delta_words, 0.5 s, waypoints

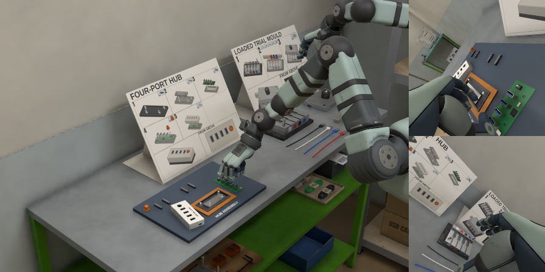R 335 596 1591, 0 100 0, -57 0 82, 81, tips 13 -10 103, 18 89 104, 3 90 105, -11 90 102. L 87 886 1361, -2 100 -1, 81 2 59, 14, tips 14 -21 90, 14 -58 91, 5 -37 63, -8 -34 56. Camera 938, 0 48 88, 100 -1 0

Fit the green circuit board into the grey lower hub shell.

R right 0 tipaway 0 L right 6 away 8 tipaway 1 ccw 9 tipright 1 open 1t500500500i500499500m500500500r500501500
